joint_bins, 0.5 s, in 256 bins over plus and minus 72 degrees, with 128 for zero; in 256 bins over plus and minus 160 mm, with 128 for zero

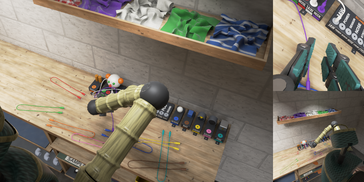R joints 117 22 42 118 49 54 101, 754 -58 981, 62 -2 -78, 18 -97 17, 25. Torso joints 746. Camera -117 -545 2249, 63 22 -75, 33 -95 0

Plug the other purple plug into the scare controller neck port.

133 131 123 123 192 113 60 56 129
